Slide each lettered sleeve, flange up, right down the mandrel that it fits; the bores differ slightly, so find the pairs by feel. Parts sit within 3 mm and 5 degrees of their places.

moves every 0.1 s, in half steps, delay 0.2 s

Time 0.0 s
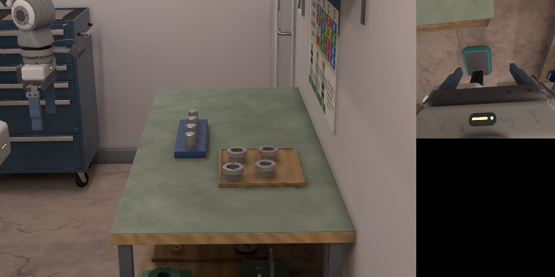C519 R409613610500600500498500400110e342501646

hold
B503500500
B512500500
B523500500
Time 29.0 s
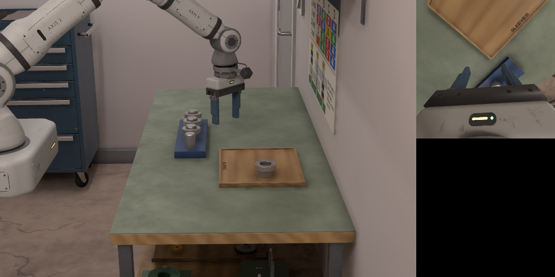C519 R510652722500600501430500429072e440543687

R548504398
R548504398
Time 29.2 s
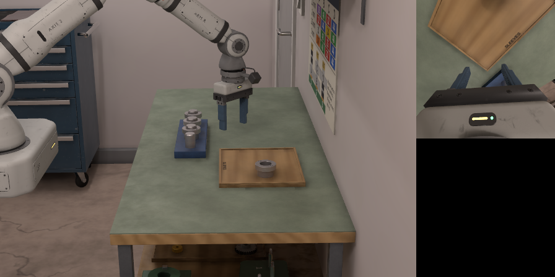C519 R515652711500600500430500429072e442544682

R548504398
R548504401
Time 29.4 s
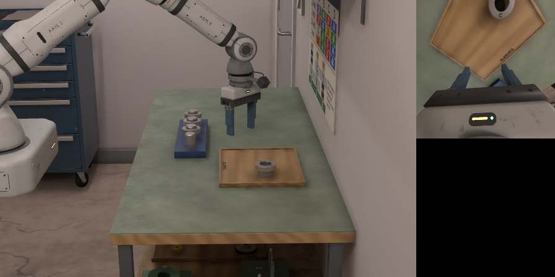C519 R520653701500600500430500429072e445544677

R546508404
R539516416
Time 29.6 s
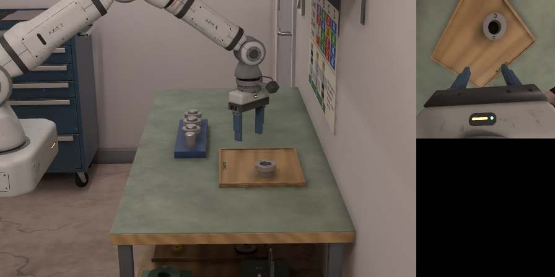C519 R526653688500600500430500429072e449547669

R530522432
R520526458
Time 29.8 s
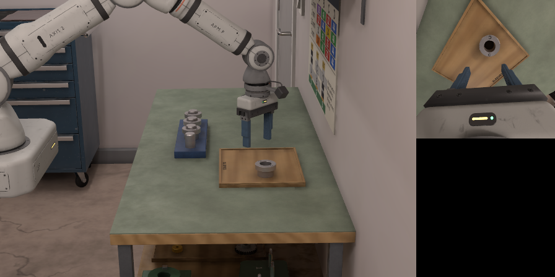C519 R530654680500600500430500429072e450548666

R510524478
R503516495
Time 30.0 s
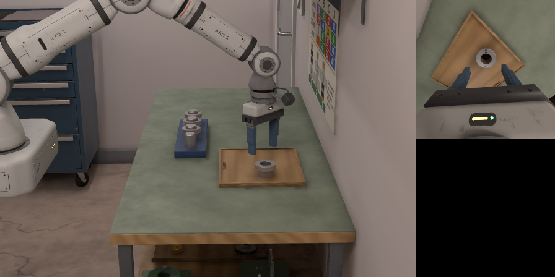C519 R533657674500600500430500429072e453551663

hold
hold
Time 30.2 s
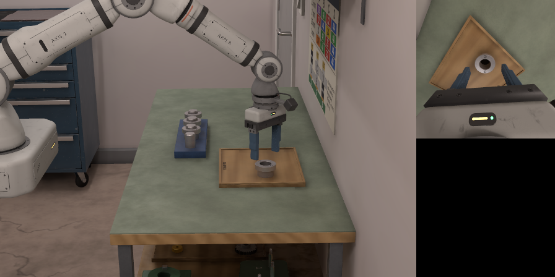C519 R534659673500600500430500429072e454553661

hold
R500516500
R502532501
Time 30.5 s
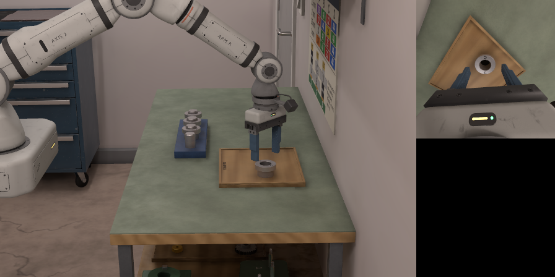C519 R534660673500600500430500429072e454554661

R502542501
R503536499500500500460
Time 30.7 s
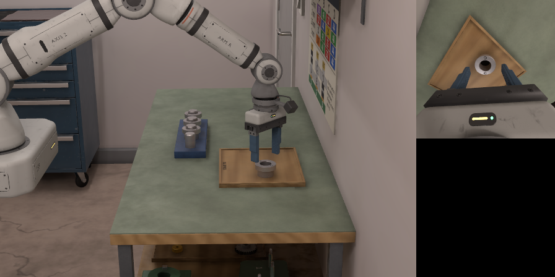C519 R534663673500600500430500429072e455556662

R500530500500500500460
R500520500501500498460
